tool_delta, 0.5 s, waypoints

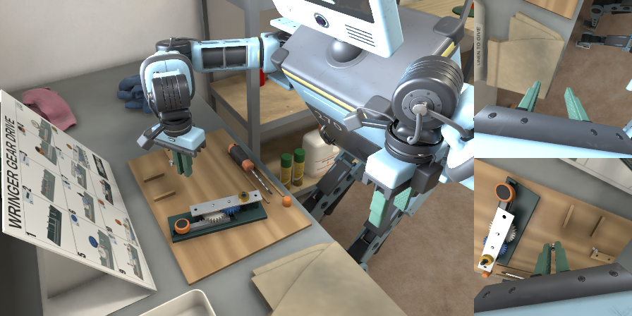R -150 577 664, 0 100 0, -87 0 49, 10. L 220 439 394, 0 100 0, 83 0 56, 48. Base. Camera 1466, -3 64 77, 100 4 0

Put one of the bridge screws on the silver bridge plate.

R572424493500500469497 L500500500500500500500 B500500500
